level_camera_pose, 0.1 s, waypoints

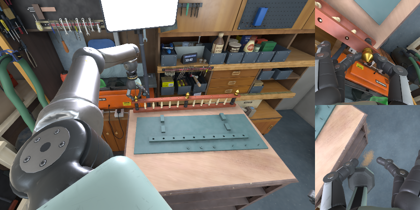R 492 486 83, 32 90 28, 66 0 -75, 40, tips 0 -30 145, 23 102 129, 0 28 147, -23 103 129. L -148 573 709, 1 100 0, -79 1 -61, 19, tips 0 19 144, 23 -84 143, 0 -18 146, -23 -78 145. Base. Head 48 42. Camera 706, 0 67 74, 100 0 0
R623622271532590528566500425040t500500500i500500500m500500500r500500500 L463643427501600500421501439019t500500500i500500500m500500500r500500500 B500500500 E500500

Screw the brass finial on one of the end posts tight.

R623621271533590529565500424041m500501500 L463643427501600501413501451005t500472486i500500499m500539476
